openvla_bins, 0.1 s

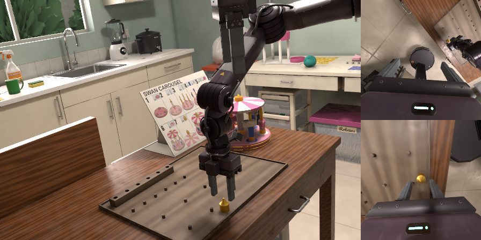R 119 208 1000, 12 94 31, 76 11 -64, 47. L 94 -106 632, 13 94 31, -1 -31 95, 110. Base. Camera 586, -13 -94 -31

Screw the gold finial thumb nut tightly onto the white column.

129 136 130 128 128 128 109 128 128 128 128 128 128 255 128 128 128
